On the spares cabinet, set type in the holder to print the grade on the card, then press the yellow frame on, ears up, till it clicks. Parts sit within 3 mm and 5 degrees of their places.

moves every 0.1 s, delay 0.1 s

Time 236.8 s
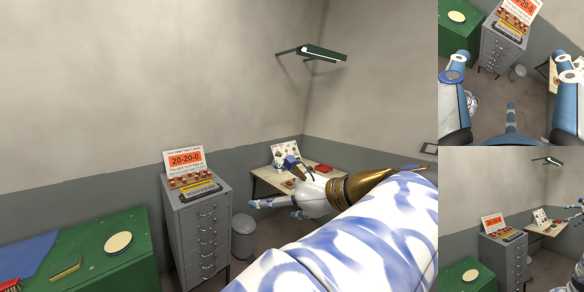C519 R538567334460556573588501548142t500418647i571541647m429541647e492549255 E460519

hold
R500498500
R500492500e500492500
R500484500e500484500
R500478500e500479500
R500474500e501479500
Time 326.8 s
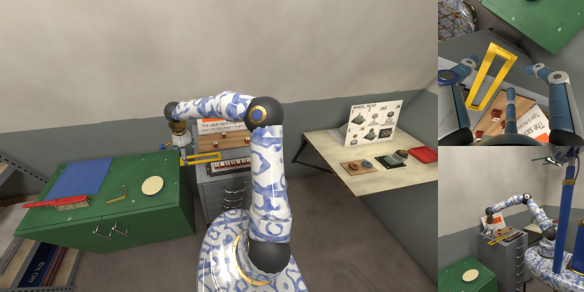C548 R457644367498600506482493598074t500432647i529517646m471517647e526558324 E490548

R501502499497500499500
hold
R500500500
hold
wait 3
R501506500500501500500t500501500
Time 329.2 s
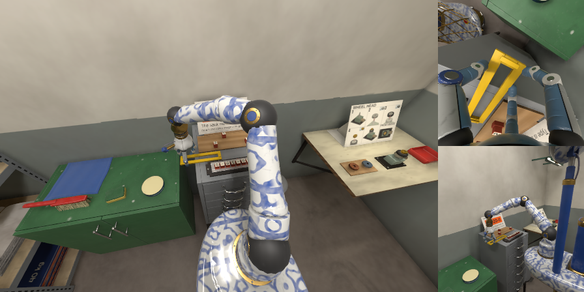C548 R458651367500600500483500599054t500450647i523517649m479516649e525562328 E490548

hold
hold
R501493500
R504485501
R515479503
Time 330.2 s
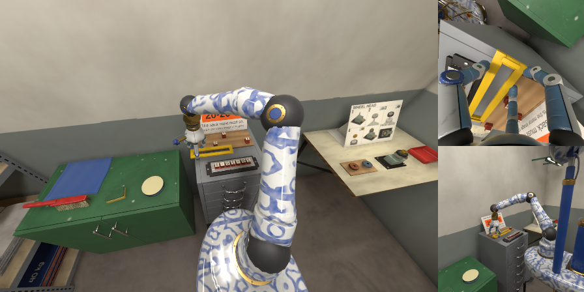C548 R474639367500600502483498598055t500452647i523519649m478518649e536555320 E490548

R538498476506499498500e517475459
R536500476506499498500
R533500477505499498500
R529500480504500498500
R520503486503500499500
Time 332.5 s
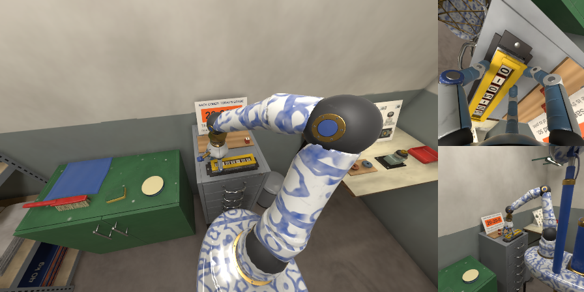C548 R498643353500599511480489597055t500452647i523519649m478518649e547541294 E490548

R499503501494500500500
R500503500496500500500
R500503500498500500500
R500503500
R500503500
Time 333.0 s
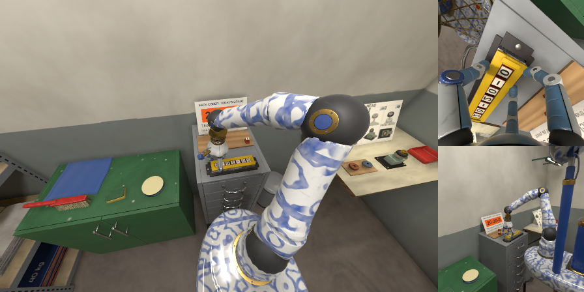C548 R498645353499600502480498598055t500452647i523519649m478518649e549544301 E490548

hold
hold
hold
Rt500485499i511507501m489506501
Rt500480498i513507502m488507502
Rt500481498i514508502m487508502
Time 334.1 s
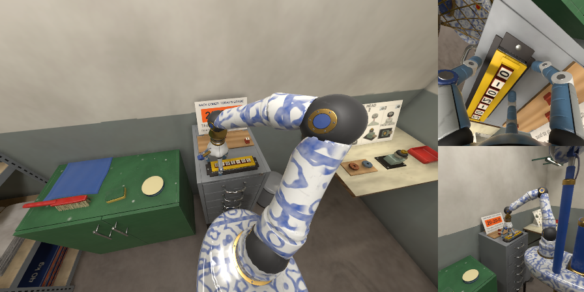C548 R498645353499600502480498598088t500439646i541526650m461525649e549544301 E490548

Ri502500498
hold
hold
R500493500t500508500i496497500m504497500
R502486500t500513500i491495500m509494500e504498493
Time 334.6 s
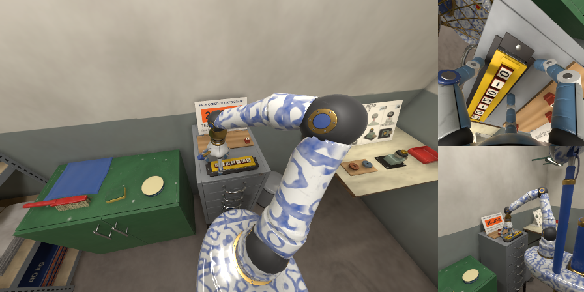C548 R498645353499600502480498598092t500442647i545526647m455526647e549544301 E490548

R510484500t500512500i490494500m510494500e507497490
R520487502499501500500t500511500i490494500m511494500e508496487
R526492503t500512500i491494500m506497500e509498488
R529497503499501500500t500511500i495497500m505497500
R530501503499501499500t500506500i496498500m504498500
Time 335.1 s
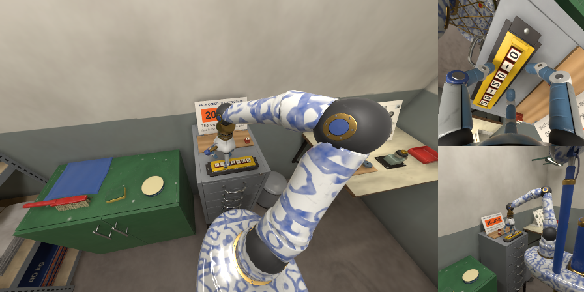C548 R507639354499600501481498598058t500462647i531518647m468518647e553542295 E490548

R528503503498501499500t500503499i495497499m506497499
R517507502t500501500i499499500m502499500
R507510501
R501509500i501501500
R500506500
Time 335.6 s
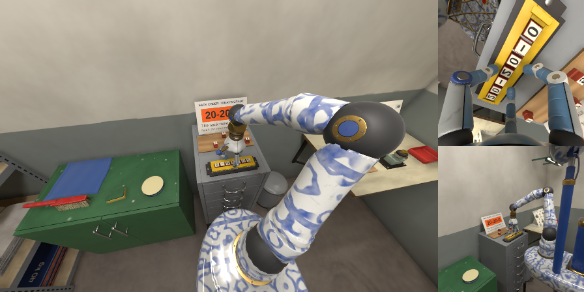C548 R516642355500600499482501598049t500467647i528516647m472516647e557543294 E490548

R500505500
R500506500m499501500
R500507500
R500509500
R500510500
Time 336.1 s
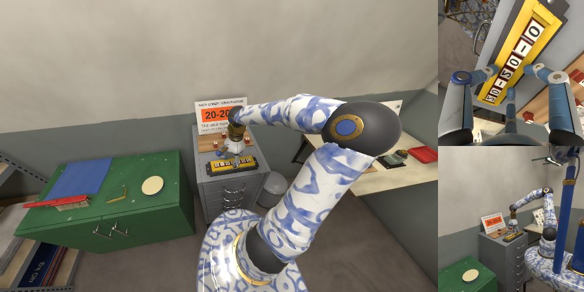C548 R516643355500600500482500598050t500467646i529517646m472516646e557544295 E490548

R500511499
hold
hold
R500503500t500502500i497497500m502498501
R501495500501499500500t500498500i500499500m499500501e502499495
R504479501503494500500t500490501i508504501m492504501
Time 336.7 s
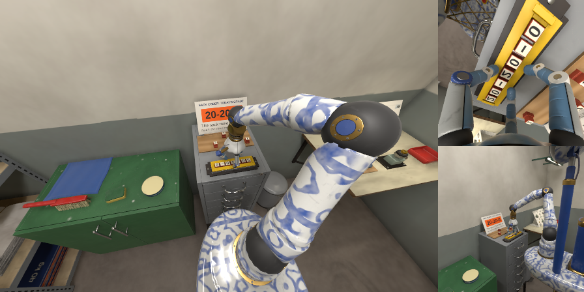C548 R516643355500600499482501598048t500468646i528516646m472516646e557544295 E490548

R510466502506488499500t500485500i513508500m487508500
R518470504510477497500t500488500i512507500m488507500e508493470
R524480506513467494500i507504500e521500471
R529486507515463492500
R529489507515463490500t500499500
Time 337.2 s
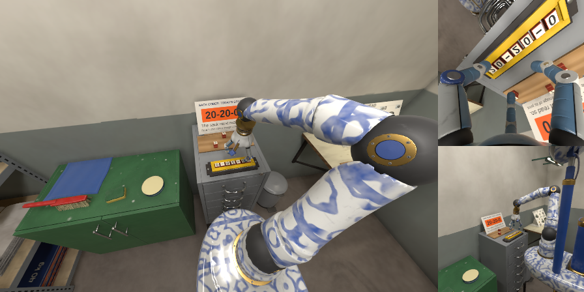C548 R525630357502598517444487582078t500453646i541524647m459524646e561541282 E490548

R528490507515463487500
R528491507515464485500
R527491506514467483500
R525492506513470483500
R521493506511475484500
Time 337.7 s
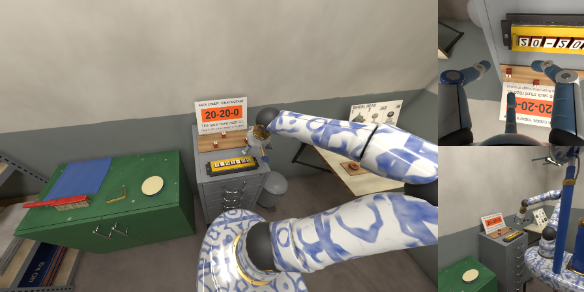C548 R540624362506589546404493526079t500452646i541524647m459524646e579549269 E490548

R518494505508480486500
R512496503506486490500
R507498502504492493500
R504499501
hold
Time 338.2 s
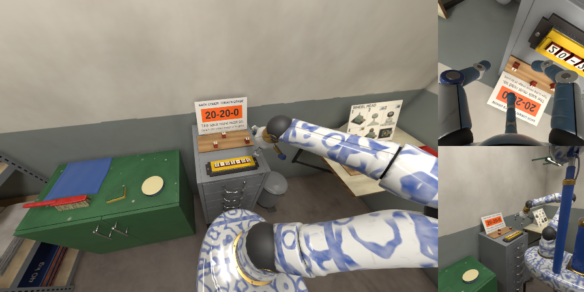C548 R547622364508581558401511498079t500452646i541524647m459524646e587555262 E490548

R500500500500500500500
hold
hold
hold
hold
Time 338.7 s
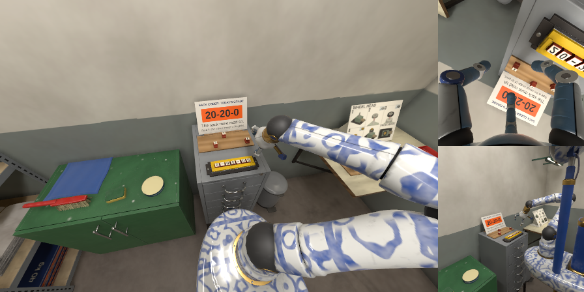C548 R547622364508581558401511498079t500452646i541524647m459524646e587555262 E490548

hold
hold
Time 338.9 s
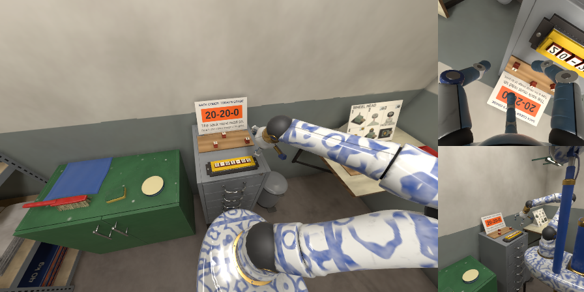C548 R547622364508581558401511498079t500452646i541524647m459524646e587555262 E490548

hold
hold
hold
hold
hold
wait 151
done
